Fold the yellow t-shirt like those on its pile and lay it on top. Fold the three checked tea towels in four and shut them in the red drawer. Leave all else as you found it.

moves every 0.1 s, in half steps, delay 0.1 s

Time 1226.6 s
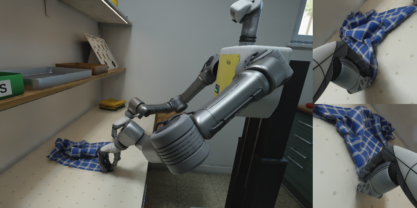C515 R452625487504600502408505460009t516538634i525564636m507562635r489563632e544580547 L454626419499600500594501465001t518456632i525438635m507439635r489442631e514546334

Lt499506502i500499500m500498500r500494500
Ri499495498 L505504498i500499500m500497501r500494500
Ri499494498 Lm500498501
Lt499504501
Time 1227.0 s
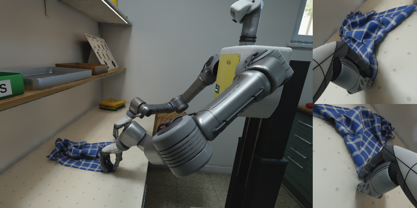C515 R453625487504600502408504460009t516538634i525565636m507562635r489563632e546581549 L456625418499600500594501465005t517459633i525437635m507438635r489437631e516546333

R505508502i499495498
Rt500499500i499496498m500502500r500501500 Lt499504501i500500501m500498501r500499500
R505502502t499496500i499500499m500505500r500505500 L504500498t499507500i501496500m500494500r500495500
R503494503t499492500i500506500m500508500r500508500 L504492498t498511500i501491500m500489500r500492500
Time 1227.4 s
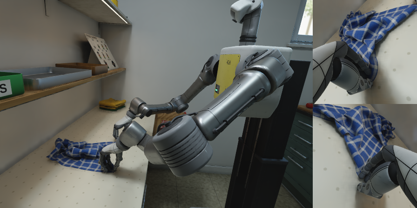C515 R454625487505600502408505460009t516538634i524563635m507563635r489564632e546581549 L456625418500600500594500465010t516463634i525436636m507437635r489436631e516546333

R503484501t498490500i500511500m500510500r500510500 L502484499t498510500i500486500m500485500r500490500
R502474499t498489500i500514500m500511500r500511500 L501474502t499509500i500487500m500488500r500489500
R502468499499504503500t498490500i500512501m500510501r500510500 L503468501500496500500t499507500m500492500r500491500
R500466500500512504500t499494500m499506500 L503466497501490502500i500497500m500497500r500494500
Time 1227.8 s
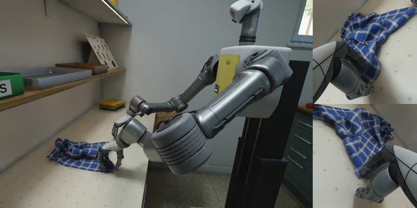C515 R454622488505600502408505461034t514526634i524576635m507576635r489577632e545580549 L456622418500600500594500465037t514475634i525421635m507421635r489423631e515544332

R498468496499516507500 L502466495499486503500
R495468494499516507500m500501500 L501468493499484503500e497490497
R493470494498516505500 L500470491501486502500e497490497
R491474495498514505500 L502474490501488502500e498492496
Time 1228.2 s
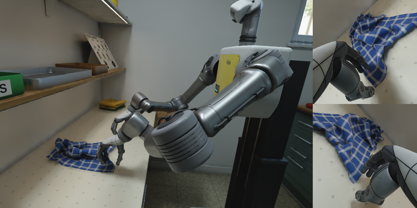C515 R453615487500600500404501471042t514521634i524580636m506580635r489581632e546581548 L456615417498600500597502475042t514478634i525420636m507419635r489419631e515542331

R494480496500512504500 L503482492499490503500e499496498
R497486497502508504500 L502486495499492503500
R498492496 L503492497
hold
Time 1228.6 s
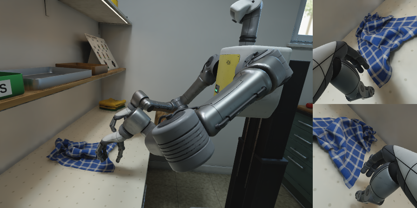C515 R451611486498600500402498479043t514521634i524580636m507580636r489581632e545582545 L456611415497600500598503482042t514478634i525420636m507419635r489419631e515541330

hold
R497500497498500501500 L497500503500498500500
R491502491 L491502509500496500500
R484506485 L486506513500494500500
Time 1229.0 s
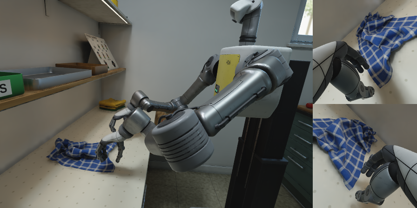C515 R450612485497600500402497479043t514521634i524580636m507580636r489581632e544582544 L455611416497600500599503483042t514478634i525420636m507419635r489419631e515541330

R483510481500502500500 L485510516500492500500
R482514480 L482514515500492500500
R482516480 L485516516501492502500
R484518485499500503500 L486520513501490502500
